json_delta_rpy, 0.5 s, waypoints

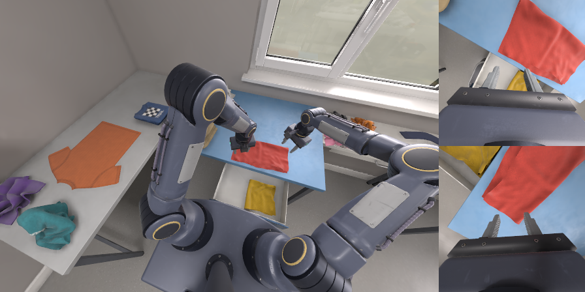R 563 -188 911, 2 6 -100, 66 75 6, 52. L 456 42 915, 14 -2 -99, 44 -90 9, 54. Base. Camera 41 21 1555, 53 18 -83, 32 -95 0

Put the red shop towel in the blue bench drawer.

{"right": {"position": {"x": 27.6, "y": 33.2, "z": 1.2}, "rotation": {"roll": -3.0, "pitch": 1.1, "yaw": 19.2}, "grip": 0.51}, "left": {"position": {"x": 14.5, "y": -38.1, "z": 3.0}, "rotation": {"roll": 5.9, "pitch": -2.3, "yaw": -13.8}}, "base": {"forward": 0.1, "left": 0.0, "turn_left": 0.0}}
